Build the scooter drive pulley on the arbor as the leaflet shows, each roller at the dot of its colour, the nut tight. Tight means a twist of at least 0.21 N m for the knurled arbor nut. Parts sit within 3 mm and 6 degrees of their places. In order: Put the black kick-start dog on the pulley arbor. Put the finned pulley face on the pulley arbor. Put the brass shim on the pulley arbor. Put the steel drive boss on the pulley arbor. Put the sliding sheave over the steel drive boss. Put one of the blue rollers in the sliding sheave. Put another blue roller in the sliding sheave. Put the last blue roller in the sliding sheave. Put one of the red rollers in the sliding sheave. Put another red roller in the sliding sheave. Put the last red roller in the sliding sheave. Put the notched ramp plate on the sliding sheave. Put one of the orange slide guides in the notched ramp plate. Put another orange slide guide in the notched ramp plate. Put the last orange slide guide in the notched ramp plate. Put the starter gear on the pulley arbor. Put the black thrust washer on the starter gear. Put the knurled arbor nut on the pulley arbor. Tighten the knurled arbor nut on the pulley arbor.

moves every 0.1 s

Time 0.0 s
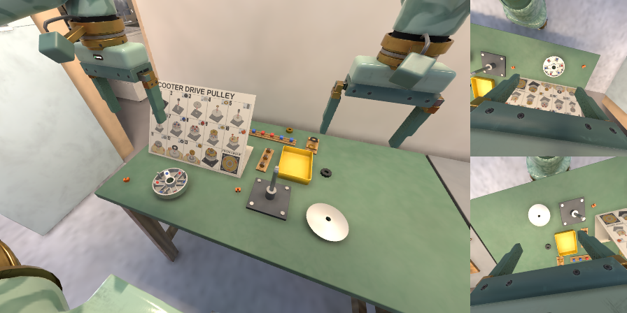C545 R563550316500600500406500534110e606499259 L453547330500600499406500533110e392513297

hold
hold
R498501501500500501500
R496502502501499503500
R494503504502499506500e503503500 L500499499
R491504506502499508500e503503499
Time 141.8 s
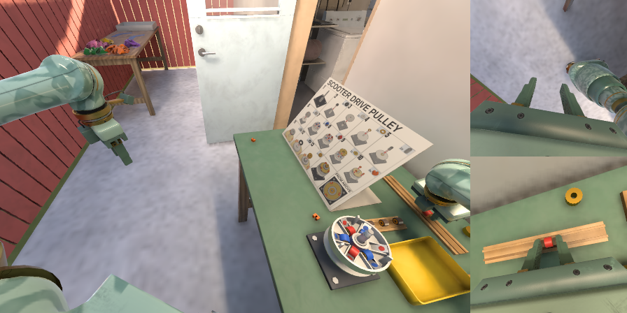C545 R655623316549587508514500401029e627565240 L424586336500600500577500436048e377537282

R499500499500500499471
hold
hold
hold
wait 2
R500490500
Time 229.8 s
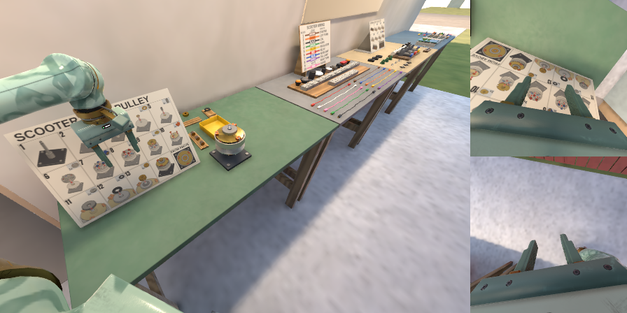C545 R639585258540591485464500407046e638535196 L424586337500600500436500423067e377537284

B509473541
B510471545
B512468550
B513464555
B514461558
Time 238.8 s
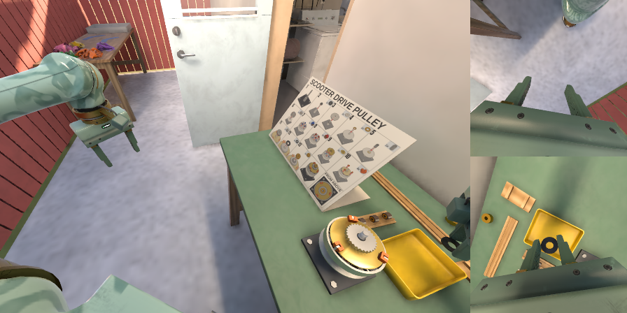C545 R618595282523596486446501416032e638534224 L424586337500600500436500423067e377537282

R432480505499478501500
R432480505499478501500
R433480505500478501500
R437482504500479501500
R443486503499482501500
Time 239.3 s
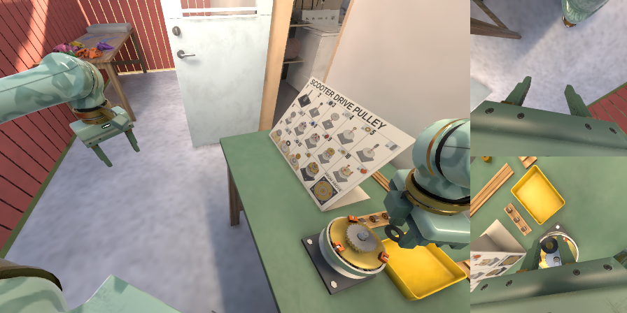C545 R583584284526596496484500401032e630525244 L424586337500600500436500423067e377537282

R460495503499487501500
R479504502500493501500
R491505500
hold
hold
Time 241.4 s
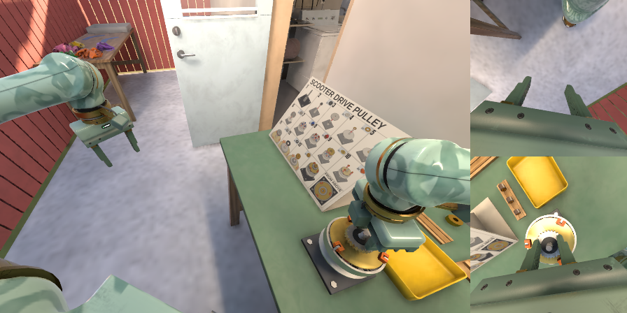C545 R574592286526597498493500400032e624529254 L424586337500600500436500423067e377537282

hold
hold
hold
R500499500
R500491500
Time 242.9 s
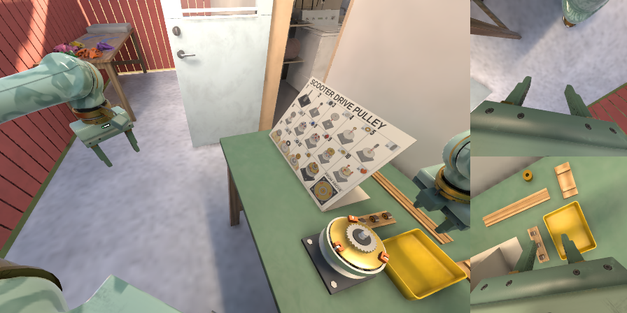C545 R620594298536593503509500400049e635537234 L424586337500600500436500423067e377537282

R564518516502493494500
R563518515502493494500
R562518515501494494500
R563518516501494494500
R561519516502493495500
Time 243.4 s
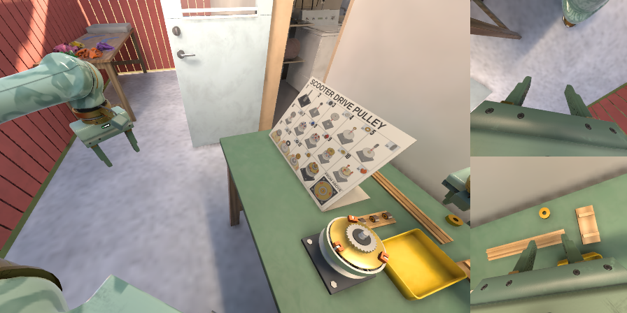C545 R654605306544589509520500402049e636546230 L424586337500600500436500423067e377537282

R558521515502493495500
R551522513502494495500
R532521509501496496500
R515518505
R505511502
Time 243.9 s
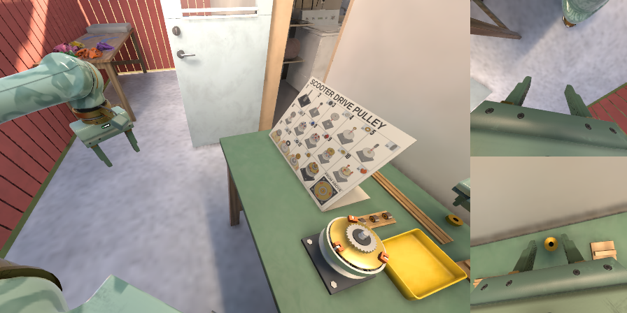C545 R673615311547587513527499404049e634552235 L424586337500600500436500423067e377537282

hold
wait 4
R499500500
hold
hold
hold
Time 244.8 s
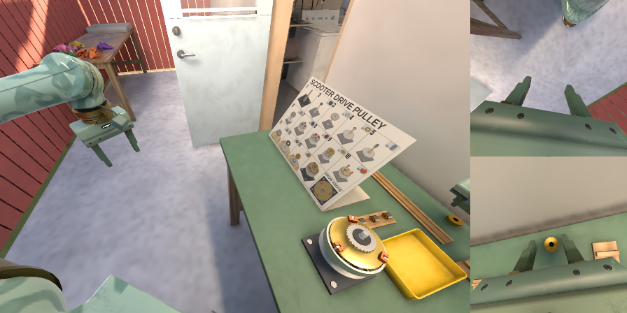C545 R673616311548587513528500404049e633552235 L424586337500600500436500423067e377537282

R500507500
R500515499
R501519499
R501519499
R499514500
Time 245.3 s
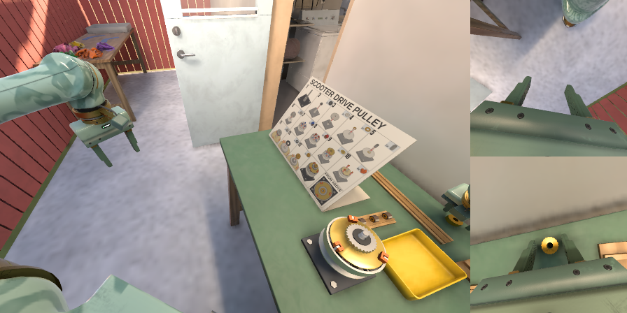C545 R673624311548587513527499404049e632556236 L424586337500600500436500423067e377537282

R499508499
R500503499
hold
hold
R500499500501500500460
R500499500501500500460
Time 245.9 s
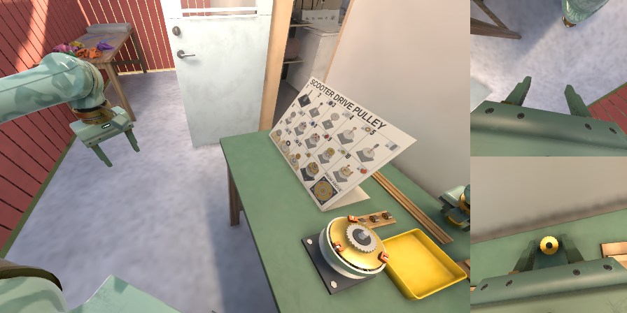C545 R673626311548587514528500404044e632557236 L424586337500600500436500423067e377537282

R500499499500500500460
R500499499500500500490
R500499500500500500490
R500499500500500500490
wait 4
R499490499
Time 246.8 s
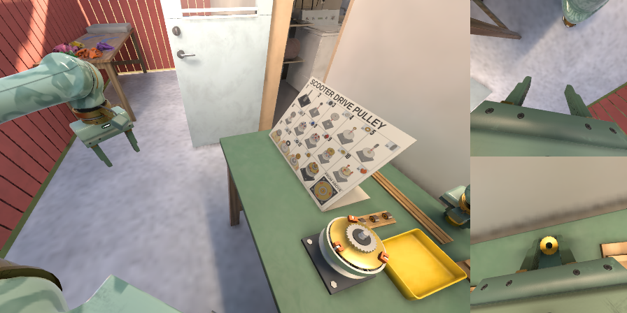C545 R673626311548587514528500404033e632557236 L424586337500600500436500423067e377537282

R497479499500498500500
R490465498500492499500
R480456496500486499500e512478476
R464458493500475500500
R449466491500464500500
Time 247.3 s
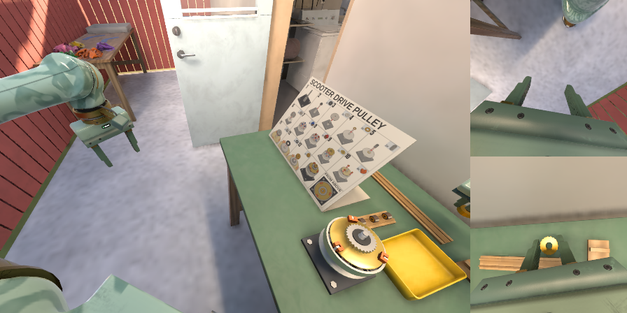C545 R664608310544586525548500413033e637548225 L424586337500600500436500423067e377537282

R440474489499458500500
R435479488499456500500
R433481487500455500500
R432481486500455500500
R433482485499455500500
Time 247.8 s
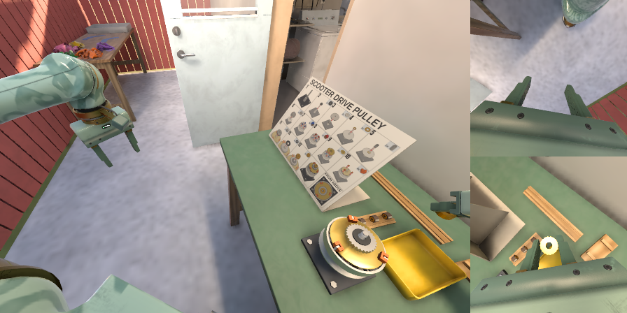C545 R630596303513586549597499475033e640543206 L424586337500600499436500423067e377537282

R432482485499454500500
R433482484500454500500
R432481482500454500500
R432481481499455500500
R435482481499456500500
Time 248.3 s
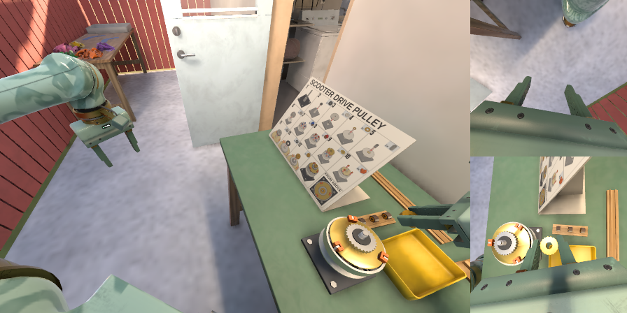C545 R594586294473587542583499556033e640542206 L424586337500600500436500423067e377537282

R450487485499465501500e499512523
R466491490499476501500e497528521
R473493491500481501500e494533521
R476495492500483501500e493529520
R481501494500487500500e493525517
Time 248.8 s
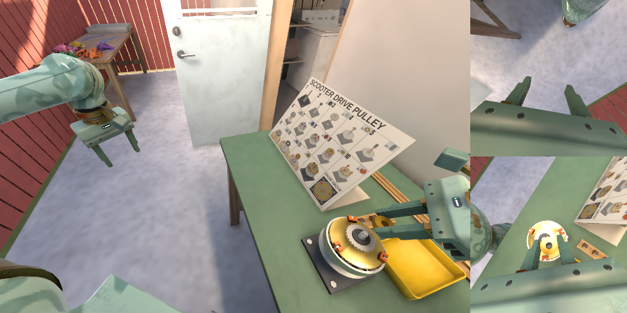C545 R574581287456587524547500588033e637554218 L424586337500600500436500423067e377537282

R488506497500492500500e494520510
R494505498e496512505
hold
hold
hold
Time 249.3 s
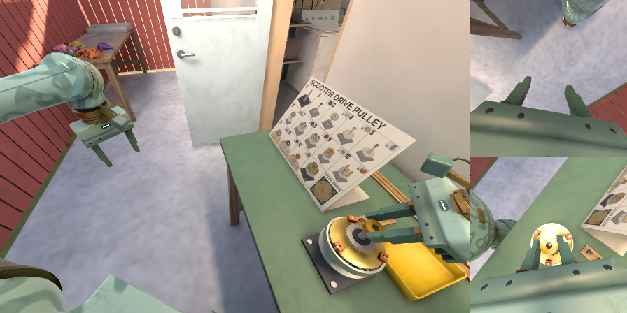C545 R570583286454587520541500591033e636559220 L424586337500600500436500423067e377537282

R500500500
R499504500
R498507500
R498506500e497508500
R499505500e497509500
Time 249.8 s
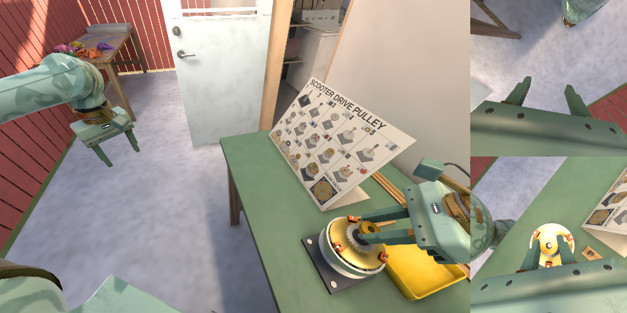C545 R570586287454587520541500591033e635561220 L424586337500600500436500423067e377537282

R500506500e497509499
R501507500e497510498
R500506499e496510499
R500506499e497509499
Re498505500
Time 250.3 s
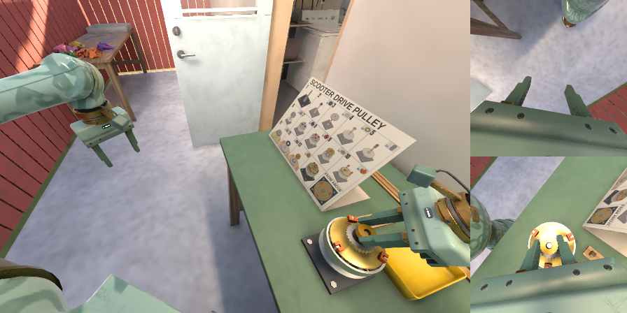C545 R570589287454586520541500591033e633566219 L424586337500600500436500423067e377537282

hold
hold
hold
R500502500500500500511
hold
hold
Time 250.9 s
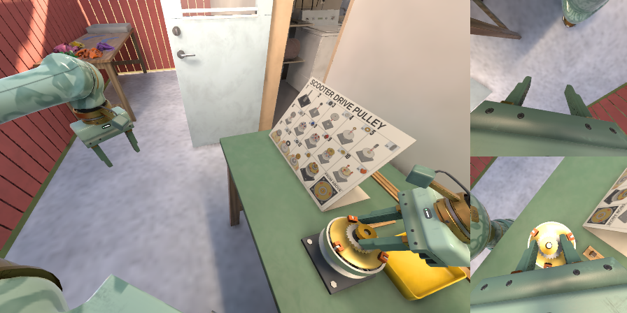C545 R570589287454586520541500591044e633567219 L424586337500600500436500423067e377537282

hold
R500499499499500497500
R501500499497500493500
R501500500495500490500
R501501499494500488500
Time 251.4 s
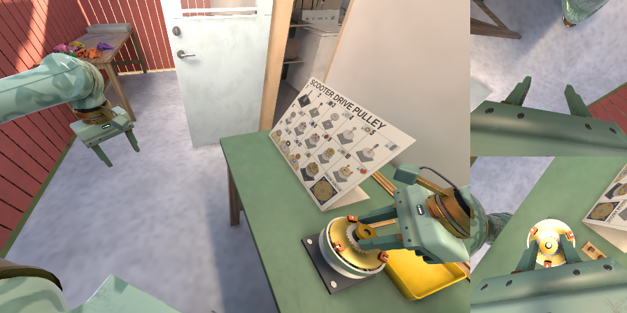C545 R570590287464592516541500591044e633565224 L424586337500600500436500423067e377537282

R501501499494500486500
R501500499494500486500
R501500499494500486500
R502500498493500486500
R502499498494500487500
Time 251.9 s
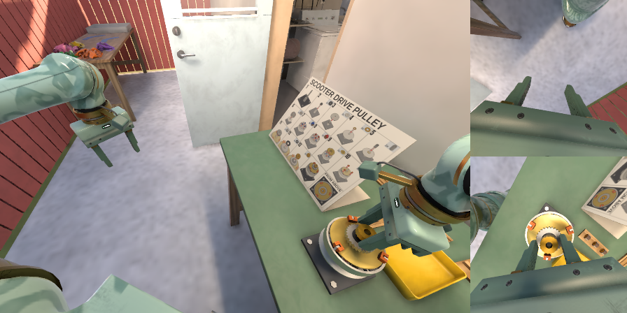C545 R571590286490599504541500591044e631557239 L424586337500600500436500423067e377537282

R501499499495500488500
R501499499496500492500
R501499500498500496500
hold
hold
R499500499
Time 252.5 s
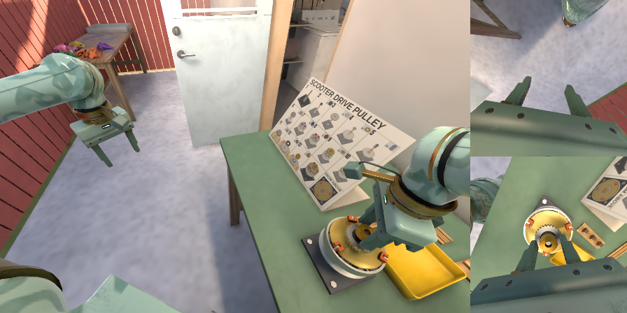C545 R572590286501600500541500591044e629551245 L424586337500600500436500423067e377537282

hold
hold
hold
R500499500500500500460
R500499500500500500460
R500500499500500500465
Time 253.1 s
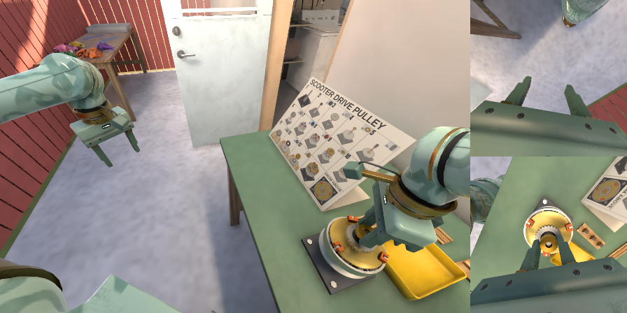C545 R572590286501600500541500591033e629551245 L424586337500600500436500423067e377537282

hold
R500500499500513501500
R499500499500536501500
R499500499500552501500
R499500499500558501500
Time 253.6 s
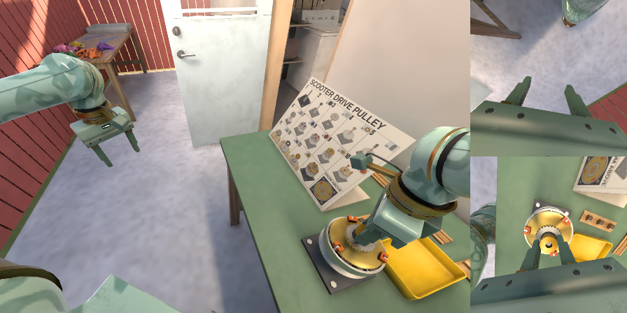C545 R572590286500600500577500564033e629547245 L424586337500600500436500423067e377537282

R499500499499558501500
R499500498499559502500
R499500498499558502500e501488499
R498500498499558502500
R498500498499558502500
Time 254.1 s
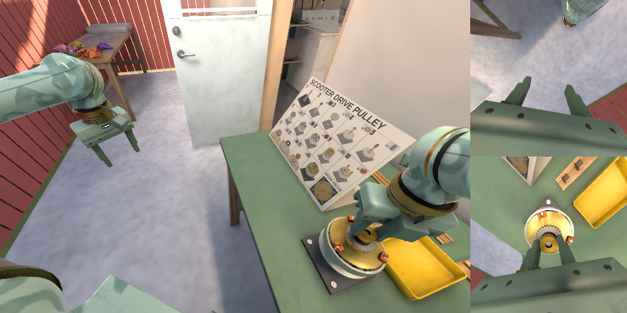C545 R572590286501600500592499460032e630539245 L424586337500600500436500423067e377537282

R497500498500558502500
R497500499500558502500
R497500499500557503500
R497500499500558503500
R497500499500558502500
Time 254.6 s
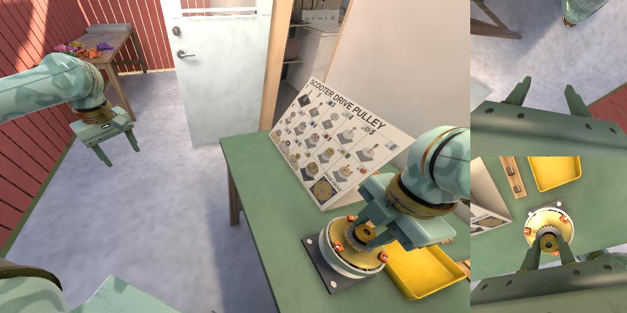C545 R572590286501600500507500400032e630530244 L424586337500600500436500423067e377537282

R496500499500558502500
R496500500501558502500
R496500500501558502500
R497500500500558502500
R497500500500558502500
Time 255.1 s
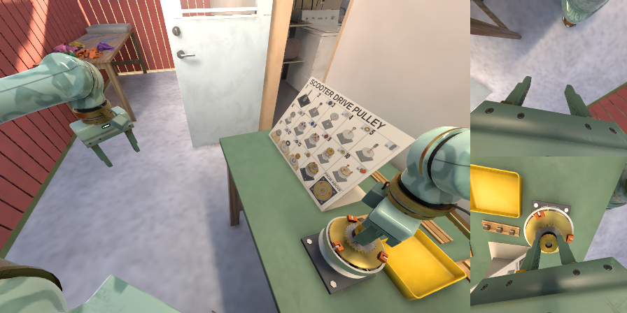C545 R572590286501600500415500447032e629522244 L424586337500600500436500423067e377537282

R497500500500558501500
R497500500500558502500
R497501500501558502500
R497501500500559502500
R497501500500559502500
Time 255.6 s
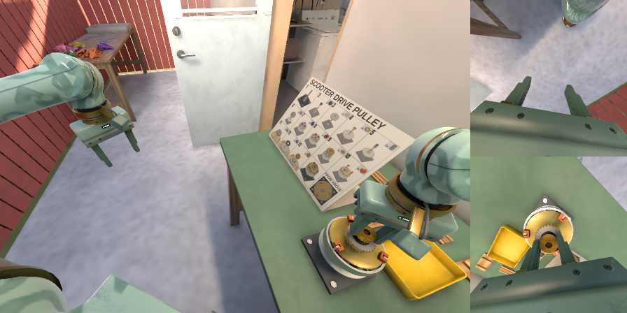C545 R572590286501600500414501552032e626514245 L424586337500600500436500423067e377537282

R497501500500545502500
R498501500501522502500
hold
hold
R498500500500500501512
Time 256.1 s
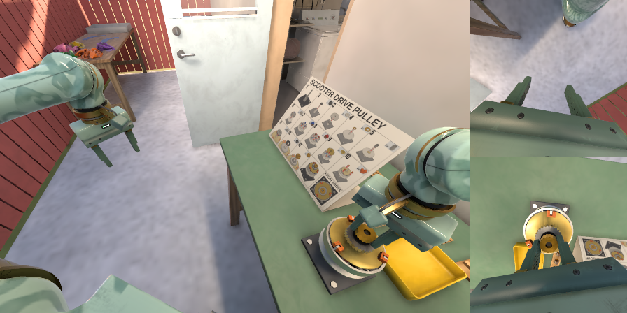C545 R572590286501600500443501582032e625510244 L424586337500600500436500423067e377537282

hold
hold
hold
R500500499501496501500
R500500499501476500500
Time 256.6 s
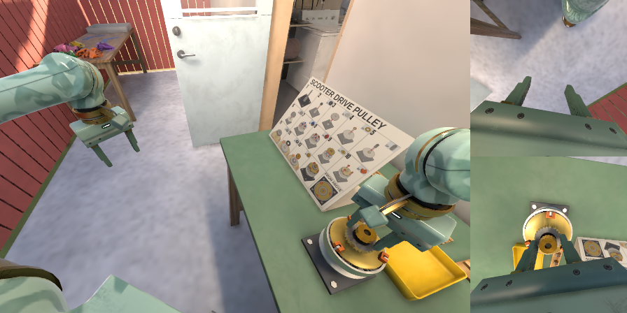C545 R572590286500600500441500581044e625511244 L424586337500600500436500423067e377537282

R500500500500454499500
R500500500500444499500
R500500500500443500500
R500500500500444500500
R500500500500442499500
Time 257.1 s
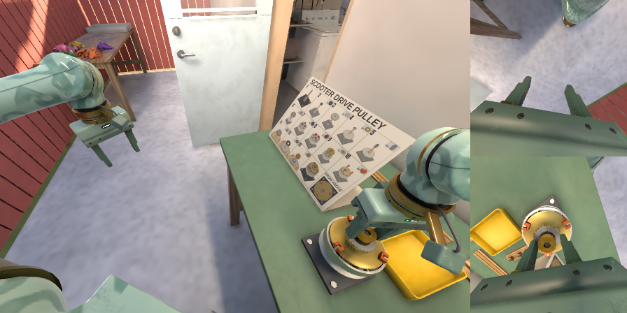C545 R571590286500600500400500495044e628519244 L424586337500600500436500423067e377537282

R500499499501442499500
R500499499501443499500
R500500500500443499500
R500500500500443499500
R500500500501443499500
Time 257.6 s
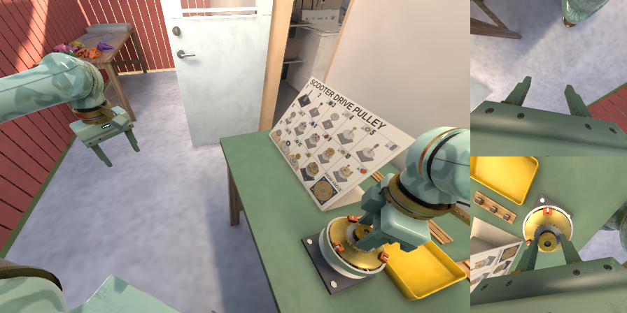C545 R571590286500600500459500409044e630527244 L424586337500600500436500423067e377537282

R500500499501442499500
R500500499500442499500
R500500500500443499500
R500500500500443499500e501518500
R500500499501443499500
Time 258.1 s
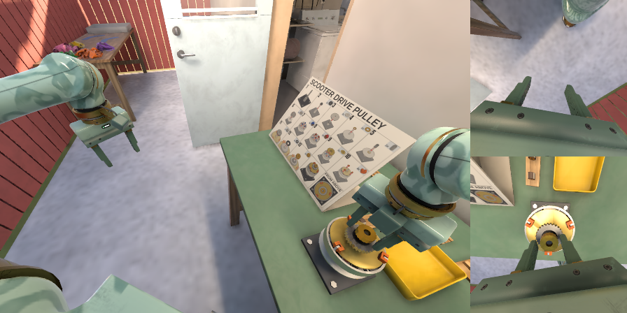C545 R572590286500600500562500422044e630535244 L424586337500600500436500423067e377537282

R500500499501443499500
R500500500500443499500
R500500500500442499500
R500500500500442499500
R500499500501443499500
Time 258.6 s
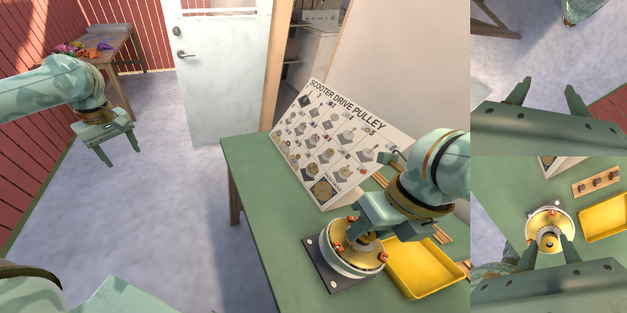C545 R572591286500600500598500520044e630544245 L424586337500600500436500423067e377537282

R500499500501443500500
R500500499500443499500
R500500499500447499500e497518501
R500500500500467500500
hold
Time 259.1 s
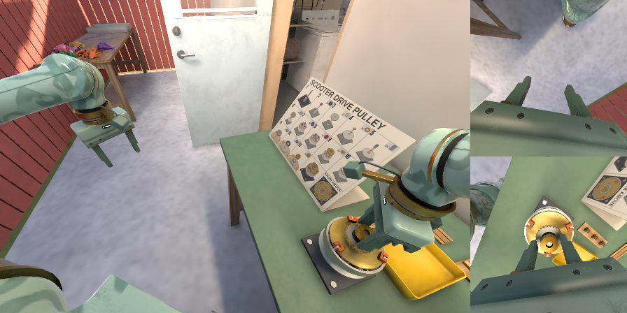C545 R572590286500600500541500591044e629552245 L424586337500600500436500423067e377537282

hold
R500500499
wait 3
R500499499
hold
R500500499
hold
hold
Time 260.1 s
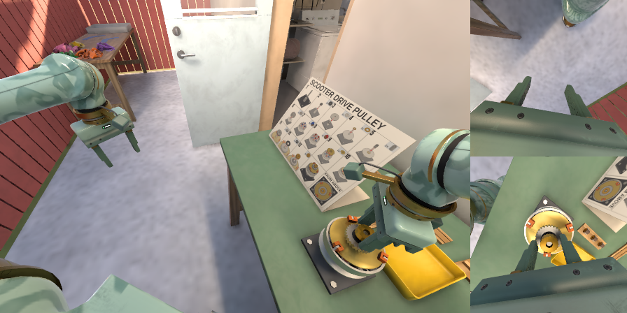C545 R572591286500600500541500591044e629552245 L424586337500600500436500423067e377537282

R500499500500500500460
R500499500500500500460
R500500499500499500468
hold
R500500499500513500500
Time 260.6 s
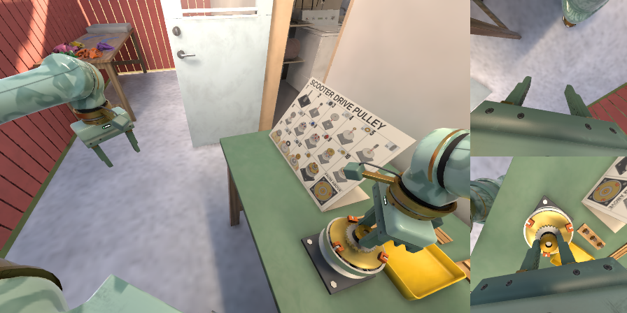C545 R572590286500600500543500591032e629552245 L424586337500600500436500423067e377537282

R500500499500537500500
R499500499500552501500
R499500499500557501500
R499500498499558501500
R499500498499558501500
